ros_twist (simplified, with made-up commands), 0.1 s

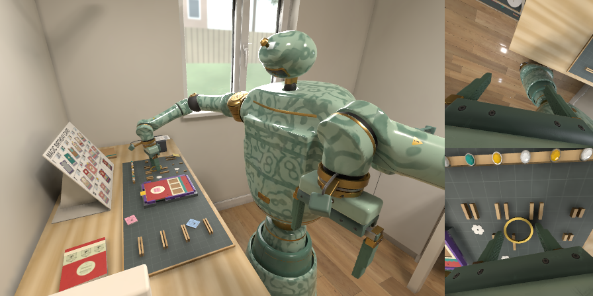R 375 -568 27, -12 8 -99, 2 -100 -8, 67. L 336 319 250, -1 0 -100, -1 -100 0, 110. Base. Camera 651 453 555, -52 -76 -39, -83 56 1

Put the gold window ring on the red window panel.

right_twist: {linear: {x: 0.000, y: 0.000, z: 0.000}, angular: {x: 0.00, y: 0.00, z: 0.00}}
right_gripper: {position: 0.064}
left_twist: {linear: {x: 0.000, y: 0.000, z: 0.000}, angular: {x: 0.00, y: 0.00, z: 0.00}}
left_gripper: {position: 0.110}
cmd_vel: {linear: {x: 0.000, y: 0.000}, angular: {z: 0.00}}
